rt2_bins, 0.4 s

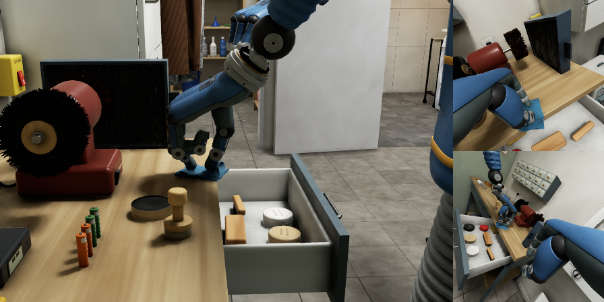R 627 -293 1057, 19 17 -97, 74 62 26, 18, tips 26 44 198, 28 106 200, 11 70 119, -19 65 106. L 772 87 908, -1 -18 -98, -99 11 -1, 3, tips 27 -54 197, 29 -97 200, 11 -70 120, -19 -64 107. Camera 771 1113 1241, -5 -96 -29, -100 5 0

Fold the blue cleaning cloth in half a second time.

0 128 128 128 128 128 128 225 128 128 128 128 128 128 128 128 128 128 128 128 127 129 128 124 129 141 245 128 128 128 128 129 128 128 128 128 128 128 128
